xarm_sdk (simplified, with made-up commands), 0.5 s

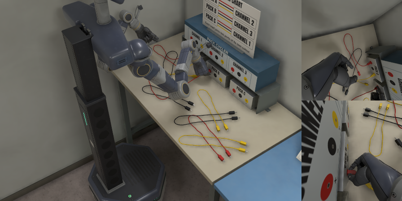R 587 -95 899, 63 27 -73, -25 -81 -52, 0, tips 13 37 123, 18 59 126, 6 45 62, -10 43 56, -22 42 51. L 423 210 1030, 53 -74 -43, -19 -59 78, 13, tips 15 -27 124, 15 -67 125, 6 -44 74, -10 -40 66, -21 -39 59. Base. Camera -512 -1379 2266, 35 64 -69, 85 -53 -6
right.set_servo_cartesian([586.9, -94.8, 899.2, -144.3, -26.1, -34.9])
right.set_gripper_position(0)
right.move_thumb(12.7, 37.1, 122.8)
right.move_index(17.7, 58.9, 126.0)
right.move_middle(6.4, 45.0, 62.3)
right.move_ring(-10.2, 43.3, 55.9)
right.move_little(-22.0, 41.8, 50.8)
left.set_servo_cartesian([423.1, 209.8, 1029.8, 118.6, -26.6, 21.8])
left.set_gripper_position(118)
left.move_thumb(14.8, -27.2, 124.5)
left.move_index(15.1, -67.4, 125.3)
left.move_middle(6.1, -43.7, 74.0)
left.move_ring(-10.2, -40.0, 65.9)
left.move_little(-21.2, -39.1, 59.4)
base.move(0.0, 0.0, 0.0)

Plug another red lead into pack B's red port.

right.set_servo_cartesian([595.7, -94.4, 900.4, -144.4, -26.0, -35.3])
right.move_thumb(25.0, 57.5, 114.3)
right.move_index(20.7, 32.2, 113.5)
right.move_ring(-10.5, 43.0, 55.6)
right.move_little(-21.3, 41.0, 51.5)
left.set_servo_cartesian([424.5, 210.2, 1029.1, 118.7, -26.5, 21.8])
left.set_gripper_position(113)
left.move_thumb(14.7, -27.4, 124.4)
left.move_index(15.3, -66.9, 125.3)
left.move_middle(6.0, -43.3, 73.9)
left.move_ring(-10.3, -40.2, 65.2)
left.move_little(-21.6, -39.4, 59.4)
base.move(0.2, 0.1, 0.0)
